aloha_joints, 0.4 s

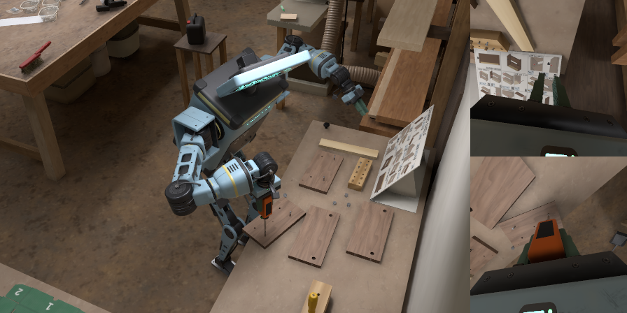R joints 120 61 -82 126 97 -98 -101, 404 -270 986, 0 -2 -100, -25 -97 1, 42. L joints 122 116 -105 129 67 -40 22, 396 521 936, 71 0 -70, -1 100 0, 18. Torso joints 405. Base. Camera 1113 -1189 2312, -50 54 -68, 77 64 -5
[2.136, 2.024, -1.825, 2.252, 1.166, -0.707, 0.380, 0.16, 2.088, 1.072, -1.435, 2.193, 1.688, -1.716, -1.762, 0.38, 0.405, 0.000, 0.000, 0.000]

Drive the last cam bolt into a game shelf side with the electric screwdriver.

[2.137, 2.019, -1.822, 2.252, 1.165, -0.712, 0.385, 0.16, 2.061, 1.083, -1.449, 2.200, 1.661, -1.681, -1.752, 0.29, 0.404, 0.000, 0.000, 0.000]
